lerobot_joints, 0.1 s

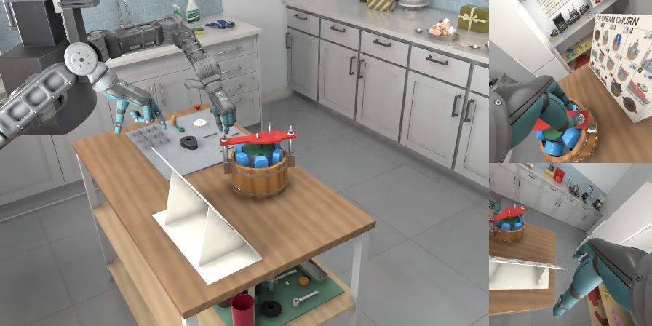R joints 96 96 -61 124 -83 84 -160, 399 -401 493, 0 0 -100, 98 18 0, 72, tips 15 -12 123, 16 105 124, 7 44 75, -10 40 66. L joints 94 43 -103 107 77 -44 22, 535 63 249, 0 0 -100, -66 75 0, 5, tips 16 -32 123, 16 -62 125, 6 -43 73, -10 -40 65. Torso joints 482. Base. Camera 783 -1483 1035, -10 85 -51, 99 8 -6
{"right_j1.pos": 96.0, "right_j2.pos": 96.3, "right_j3.pos": -60.9, "right_j4.pos": 124.0, "right_j5.pos": -82.7, "right_j6.pos": 84.5, "right_j7.pos": -160.1, "right_grip.pos": 75, "right_thumb_x.pos": 15.1, "right_thumb_y.pos": -12.2, "right_thumb_z.pos": 123.0, "right_index_x.pos": 15.6, "right_index_y.pos": 105.2, "right_index_z.pos": 123.6, "right_middle_x.pos": 6.6, "right_middle_y.pos": 43.7, "right_middle_z.pos": 74.6, "right_ring_x.pos": -10.0, "right_ring_y.pos": 40.4, "right_ring_z.pos": 66.1, "left_j1.pos": 94.4, "left_j2.pos": 43.2, "left_j3.pos": -103.1, "left_j4.pos": 107.3, "left_j5.pos": 77.1, "left_j6.pos": -44.0, "left_j7.pos": 21.6, "left_grip.pos": 6, "left_thumb_x.pos": 15.5, "left_thumb_y.pos": -32.2, "left_thumb_z.pos": 123.4, "left_index_x.pos": 15.7, "left_index_y.pos": -61.7, "left_index_z.pos": 124.7, "left_middle_x.pos": 6.2, "left_middle_y.pos": -43.5, "left_middle_z.pos": 72.9, "left_ring_x.pos": -9.9, "left_ring_y.pos": -40.5, "left_ring_z.pos": 64.9, "t1.pos": 482.1, "forward.pos": 0.0, "left.pos": 0.0, "turn_left.pos": 0.0}

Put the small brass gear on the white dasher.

{"right_j1.pos": 96.1, "right_j2.pos": 96.3, "right_j3.pos": -60.9, "right_j4.pos": 123.9, "right_j5.pos": -82.7, "right_j6.pos": 84.5, "right_j7.pos": -160.1, "right_grip.pos": 74, "right_thumb_x.pos": 14.8, "right_thumb_y.pos": -11.9, "right_thumb_z.pos": 122.7, "right_index_x.pos": 15.7, "right_index_y.pos": 105.4, "right_index_z.pos": 123.5, "right_middle_x.pos": 6.6, "right_middle_y.pos": 43.8, "right_middle_z.pos": 74.5, "right_ring_x.pos": -10.0, "right_ring_y.pos": 40.6, "right_ring_z.pos": 65.5, "left_j1.pos": 94.5, "left_j2.pos": 43.1, "left_j3.pos": -102.9, "left_j4.pos": 107.3, "left_j5.pos": 77.4, "left_j6.pos": -44.3, "left_j7.pos": 21.4, "left_grip.pos": 9, "left_thumb_x.pos": 15.5, "left_thumb_y.pos": -29.5, "left_thumb_z.pos": 123.9, "left_index_x.pos": 15.4, "left_index_y.pos": -64.2, "left_index_z.pos": 125.1, "left_middle_x.pos": 6.1, "left_middle_y.pos": -43.5, "left_middle_z.pos": 73.7, "left_ring_x.pos": -9.9, "left_ring_y.pos": -40.6, "left_ring_z.pos": 65.8, "t1.pos": 482.1, "forward.pos": 0.0, "left.pos": 0.0, "turn_left.pos": 0.0}
